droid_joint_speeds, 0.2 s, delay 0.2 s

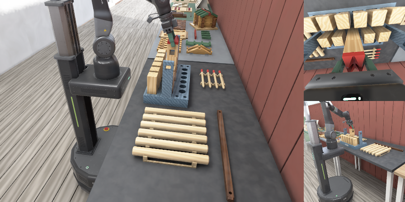R joints -18 5 112 -10 44 26, 433 29 1083, 35 -1 -94, 3 100 0, 56. Torso joints 477. Base. Camera 487 -1086 1454, -12 82 -56, 99 15 1

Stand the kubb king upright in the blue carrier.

[0.00, 0.00, 0.00, 0.01, -0.01, -0.03, 0.58, 0.000, 0.000, 0.000, 0.00]
